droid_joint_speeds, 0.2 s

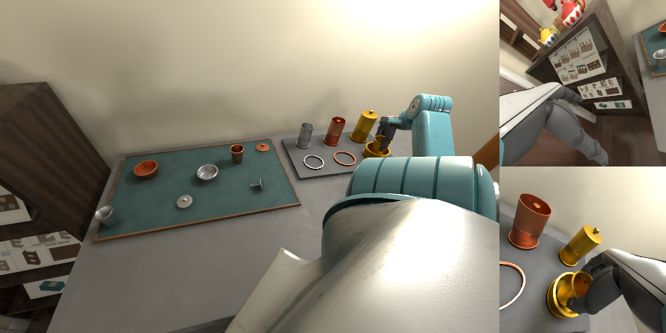R joints -22 42 84 77 37 -75 0, 106 -813 880, 0 0 -100, 36 -93 0, 43, tips 16 16 124, 21 74 125, 4 74 125. L joints 117 61 -103 120 66 -70 64, 516 257 1015, 0 0 -100, -100 0 0, 96, tips 15 12 123, 21 -106 124, 4 -106 125. Torso joints 271. Base. Head -52 45. Camera 133 -64 1328, 44 -55 -71, -79 -62 0

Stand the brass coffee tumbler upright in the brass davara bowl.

[-0.01, 0.00, 0.01, -0.02, 0.03, 0.01, -0.05, 0.53, 0.002, -0.030, 0.003, 0.001, 0.027, 0.003, -0.001, 0.019, 0.001, 0.00, 0.00, 0.00, 0.00, 0.00, 0.00, 0.00, 0.00, 0.000, 0.000, 0.000, 0.000, 0.000, 0.000, 0.000, 0.000, 0.000, 0.000, 0.000, 0.000, 0.00, 0.00, 0.00]
